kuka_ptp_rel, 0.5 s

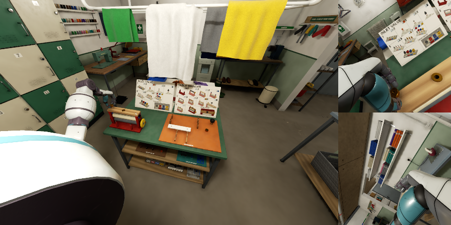R joints -28 20 50 136 53 -12 87, 396 -562 411, 91 39 15, 39 -92 3, 119, tips 21 -14 152, 30 130 154, 6 130 155. L joints 20 48 47 73 43 -81 -26, 462 929 195, -1 -1 -100, -93 -36 1, 30, tips 22 -33 153, 30 -84 155, 6 -84 154. Torso joints 540. Base. Head 37 39. Camera 133 52 749, 62 47 -63, 61 -79 0

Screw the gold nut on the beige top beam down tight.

R: PTP_REL {A1 -0.06, A2 -0.02, A3 -0.01, A4 0.02, A5 0.00, A6 0.03, A7 -0.02}
L: PTP_REL {A1 7.88, A2 -6.97, A3 -6.17, A4 6.53, A5 -41.71, A6 -8.47, A7 53.95}
L: GRIP(29.4)
L: SET_thumb({thumb_x -0.8, thumb_y -3.2, thumb_z 0.1})
L: SET_index({index_x -1.0, index_y 2.9, index_z 0.1})
L: SET_middle({middle_x 0.0, middle_y 4.0, middle_z -0.1})
